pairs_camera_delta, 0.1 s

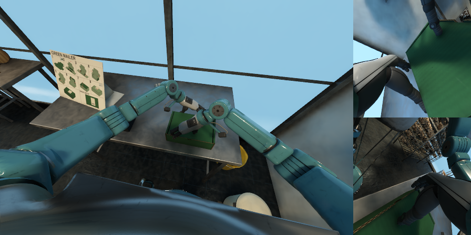R 36 83 570, -12 45 89, -97 14 -20, 89, tips 13 -7 123, 21 98 125, 4 98 125. L 85 -23 685, 11 45 89, -98 -10 17, 96, tips 16 15 120, 21 -104 124, 4 -104 125. Base. Head 11 53. Camera 597, 0 -60 -80

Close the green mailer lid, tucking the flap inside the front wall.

R: position x=+0 y=+3 z=+2 rotation rx=-0.4 ry=-0.3 rz=+0.4 grip=-2 thumb thumb_x=+4 thumb_y=+3 thumb_z=+1 index index_x=+0 index_y=+0 index_z=+0 middle middle_x=+0 middle_y=+0 middle_z=+0 | L: position x=+0 y=+0 z=+1 rotation rx=+0.0 ry=+0.0 rz=-0.2 thumb thumb_x=+2 thumb_y=-1 thumb_z=+0 index index_x=+0 index_y=+0 index_z=+0 middle middle_x=+0 middle_y=+0 middle_z=+0 | base forward=+0 left=+0 turn_left=+0.0
